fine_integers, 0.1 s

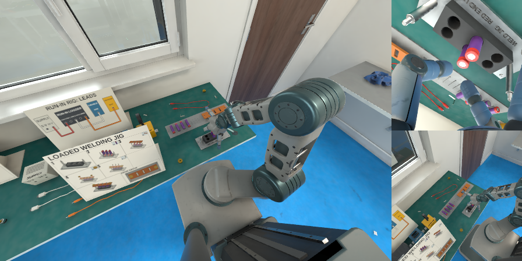R 376 -131 100, 44 -3 -90, 8 100 1, 23, tips 0 -21 157, 124 0 139, 0 21 158, -124 0 138. Base. Head -23 57. Camera 3 135 766, 50 -21 -84, -39 -92 0
37566,-13111,10009,1036,26812,-166,2256,0,-2069,15725,12352,0,13862,0,2087,15794,-12379,0,13836,0,0,0,-3989,10005

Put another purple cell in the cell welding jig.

39529,-11695,10405,6027,26761,-1169,2288,0,-2071,15722,12357,0,13825,0,2100,15793,-12422,0,13783,2,0,1,-3984,9992
